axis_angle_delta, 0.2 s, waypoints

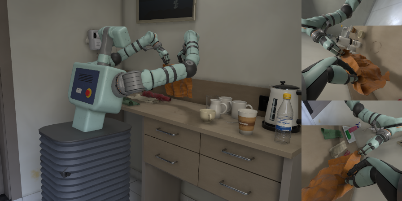R 636 -104 1125, 36 -1 -93, 3 100 0, 0, tips 14 35 105, 19 46 105, 3 42 106. L 635 52 1123, 36 0 -93, 0 100 0, 0, tips 15 -39 105, 17 -49 105, 3 -39 106. Base. Camera -782 -1291 1259, 68 71 -20, 73 -69 2

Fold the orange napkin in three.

right position: 2.0 1.2 -1.7; rotation: -0.15 0.99 -0.04 1.4; thumb: 0.1 1.5 -0.6; index: -0.2 -1.0 -0.4; middle: 0.1 -0.6 -0.3
left position: 1.9 1.3 -1.6; rotation: 0.15 0.99 0.08 1.9; thumb: 0.0 -1.4 -0.6; index: 0.0 0.6 -0.2; middle: 0.1 0.6 -0.3
base: 0.0 0.0 0.0
